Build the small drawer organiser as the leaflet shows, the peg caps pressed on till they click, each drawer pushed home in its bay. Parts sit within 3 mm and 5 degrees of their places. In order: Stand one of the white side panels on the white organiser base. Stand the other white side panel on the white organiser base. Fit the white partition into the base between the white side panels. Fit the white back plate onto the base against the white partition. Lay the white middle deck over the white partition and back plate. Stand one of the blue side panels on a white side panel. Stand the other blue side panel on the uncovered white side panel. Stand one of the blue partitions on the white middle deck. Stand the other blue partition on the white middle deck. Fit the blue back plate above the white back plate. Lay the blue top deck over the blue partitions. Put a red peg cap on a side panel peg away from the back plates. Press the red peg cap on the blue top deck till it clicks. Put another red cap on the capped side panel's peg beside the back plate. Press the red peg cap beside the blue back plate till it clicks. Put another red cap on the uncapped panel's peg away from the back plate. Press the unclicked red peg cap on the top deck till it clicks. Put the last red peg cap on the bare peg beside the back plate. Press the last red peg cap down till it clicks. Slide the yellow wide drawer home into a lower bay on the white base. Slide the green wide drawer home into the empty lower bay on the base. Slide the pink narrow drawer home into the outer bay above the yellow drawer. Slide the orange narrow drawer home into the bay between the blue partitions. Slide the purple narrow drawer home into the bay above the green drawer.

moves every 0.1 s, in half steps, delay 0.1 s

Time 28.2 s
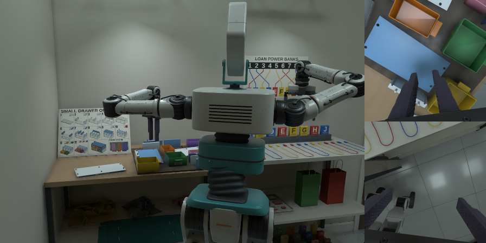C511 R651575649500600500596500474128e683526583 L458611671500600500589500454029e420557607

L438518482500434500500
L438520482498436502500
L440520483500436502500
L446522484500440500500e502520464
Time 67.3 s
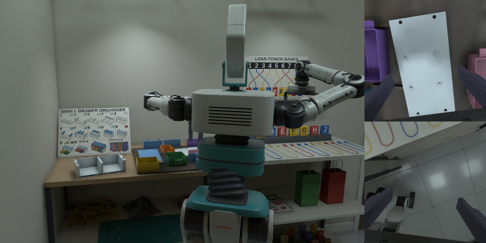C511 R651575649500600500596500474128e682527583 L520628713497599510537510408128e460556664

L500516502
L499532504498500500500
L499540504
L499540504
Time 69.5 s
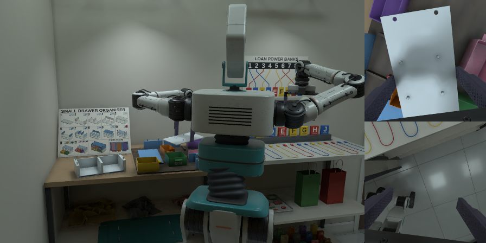C511 R651575649500600500596500474128e682527583 L501615703496600507575508434119e444552653

L409494447498436500500
L409498447496436499500
L411500450496436499500
L411502450498436500500
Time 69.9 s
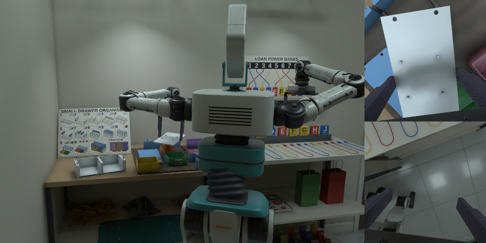C511 R651575649500600500596500474128e682527583 L481613692494600503597506478119e431553638

L411502448500436498500
L411502448500438498500
L413502448498438500500
L413502450498436500500e479508420
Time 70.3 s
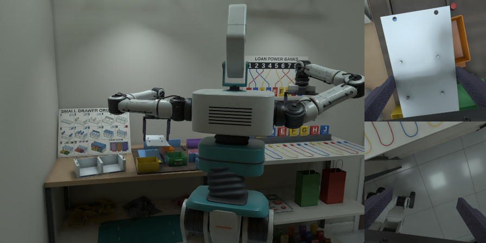C511 R651575649500600500596500474128e682527583 L461614681496600500597504526119e422554619

Re500504500 L411500450500436500500e485514419
L411500450500436498500
L413502450500436498500
L411502450500438500500
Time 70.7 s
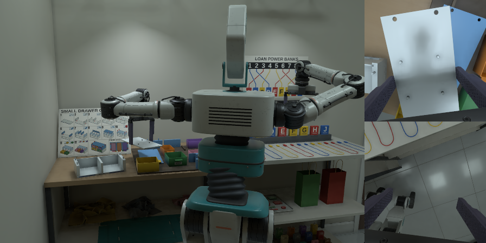C511 R651575649500600500596500474128e682527583 L439614669498600498568503573119e418556597

L410500452500438500500e503510437
L412502452500436500500e505510440
L415504451502438500500e507506448
L415504451502440502500e508506455
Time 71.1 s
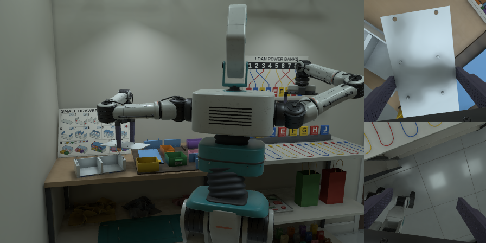C511 R651575649500600500596500474128e682527583 L420615658500600498526502596119e419558583

L416502453502440502500e508508465
L418504455500442500500
L423508459500446500500
L430510462502450502500
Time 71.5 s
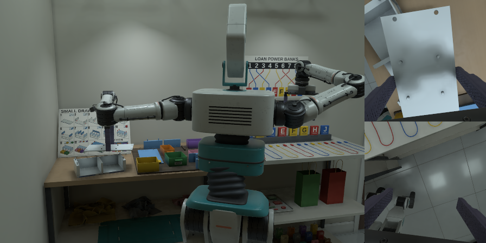C511 R651575649500600500596500474128e682527583 L403616649501600499487501599119e421559577

L449510472502464502500
L469510483500478502500
L485506493500490502500
hold
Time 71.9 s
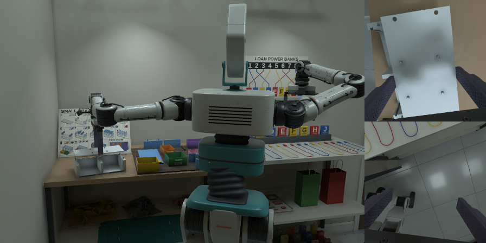C511 R651575649500600500596500474128e682527583 L392618643500600500459500591119e421559574

hold
hold
L509500486
L517502471
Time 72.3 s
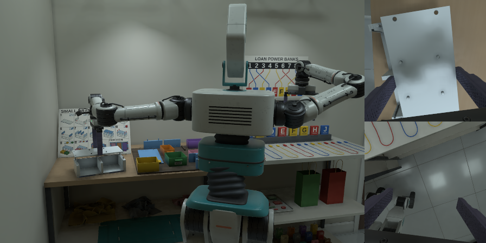C511 R651575649500600500596500474128e682527583 L392619642500600500458500591119e422559573

L518504463e514514462
L518504465e514514466
L514508474e509502475
L510510484e508504481
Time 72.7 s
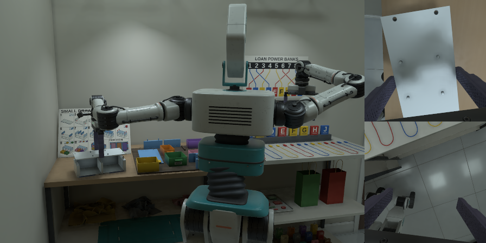C511 R651575649500600500596500474128e682527583 L395620635500600500458499591119e424561566

L506512493e504504493
L501518496
L500520498
L500518500
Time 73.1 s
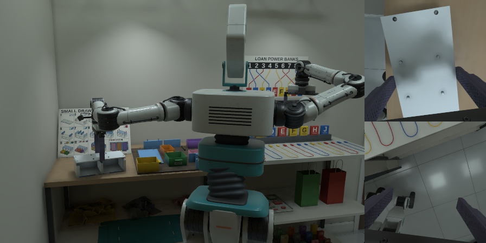C511 R651575649500600500596500474128e682527583 L396623633500600500458500591119e425561564

L500516502
L500514500
L500508500
hold
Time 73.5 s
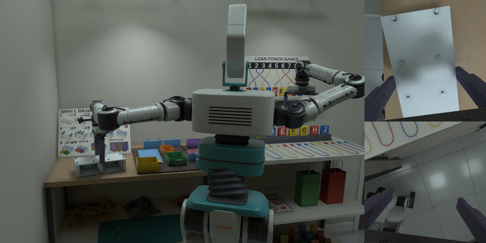C511 R651575649500600500596500474128e682527583 L396626633500600500458500591119e425562564

hold
L500508500500500500510
hold
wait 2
L500496500
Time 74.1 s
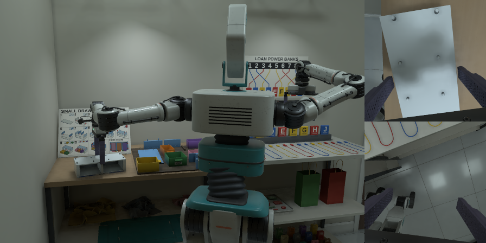C511 R651575649500600500596500474128e682527583 L396627633500600500458500591128e425562564

L500480500
L500466500
L502460500e497494505
L500462500e497496505
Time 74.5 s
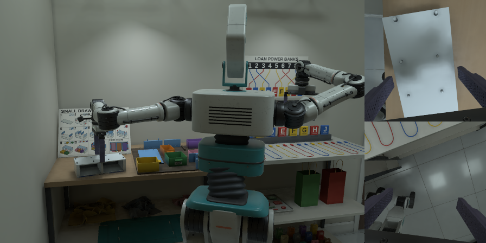C511 R651575649500600500596500474128e682527583 L396622633500600500458500591128e425560564

L500476500e500500502
Le500498502
hold
hold
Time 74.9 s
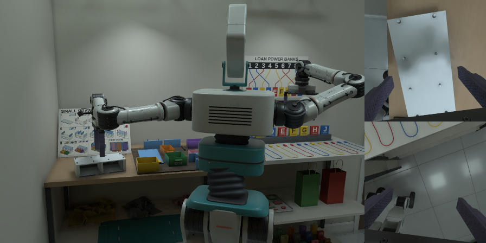C511 R651575649500600500596500474128e682527583 L396618633500600500458500591128e425560564

L507488506500506500460
L518478512500514500460e497482503
L543482530500530500460e494470511
L565492547500546500460e489478522
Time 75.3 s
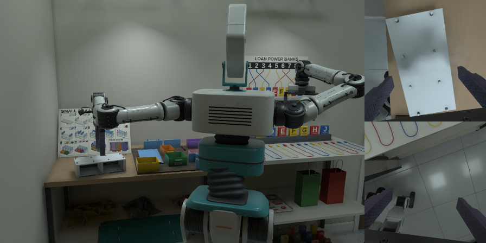C511 R651575649500600500596500474128e682527583 L399615635500600500465500594109e424556566

L581498559500558500460e488492534
L587500562500562498460e485500542
L586502564500564498460e484502556
L589504562500564500460e484504562
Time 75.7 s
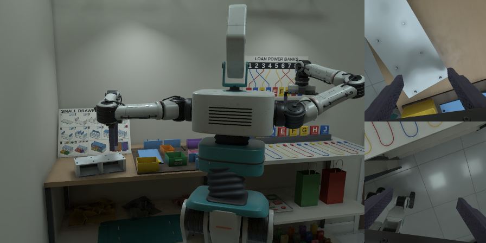C511 R651575649500600500596500474128e682527583 L417614648500600500509500600088e421556575

L589502560500564500500
L590502557500566498460
L593502551500566498474
L595502545502566498500
